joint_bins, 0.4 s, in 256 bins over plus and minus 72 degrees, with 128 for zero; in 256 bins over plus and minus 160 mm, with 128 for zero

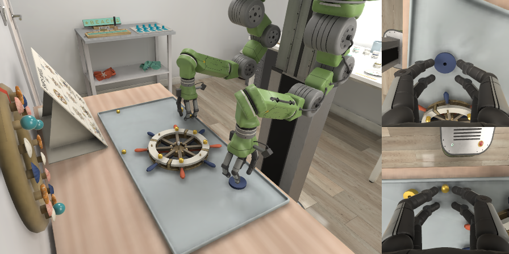R joints -1 -52 78 84 124 143 34, 355 -193 24, 0 0 -100, 0 100 0, 25, tips 18 -21 146, 18 20 146, -18 20 146, -18 -20 146. L joints 9 -39 87 65 121 147 -54, 415 248 54, 0 0 -100, 97 24 0, 42, tips 19 29 147, 18 -29 147, -18 -29 147, -18 29 147. Torso joints 655. Base. Camera 881 723 630, -43 -72 -54, -87 50 3

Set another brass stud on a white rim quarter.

128 129 126 128 129 127 129 51 128 128 128 128 128 128 128 128 128 128 128 128 128 128 128 128 128 128 128 85 128 128 128 128 128 128 128 128 128 128 128 128 128 128 128 128
